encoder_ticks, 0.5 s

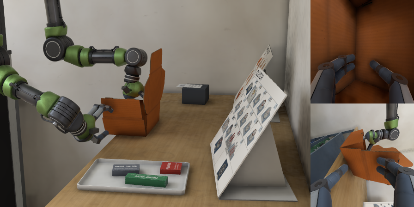R joints 19 -11 85 47 -84 -98, 409 -104 950, 30 95 -6, 11 3 99, 66, tips 0 -42 145, 12 42 146, -12 41 146. L joints -6 -2 94 11 -102 -4, 489 126 912, 48 -26 -84, -86 6 -51, 34, tips 0 26 146, 12 -25 147, -12 -25 147. Torso joints 795. Base. Camera 904 -1536 1367, -21 95 -23, 98 22 -1
2266,1928,3013,2580,1090,928,66,0,-42,145,12,42,146,-12,41,146,1976,2022,3120,2168,891,2000,34,0,26,146,12,-25,147,-12,-25,147,795,0,0,2048

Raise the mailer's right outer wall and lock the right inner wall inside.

2122,2014,3065,2399,1042,973,67,0,-41,146,12,43,147,-12,41,146,1976,2021,3109,2169,904,1997,51,0,43,148,12,-25,147,-12,-25,146,795,0,0,2048
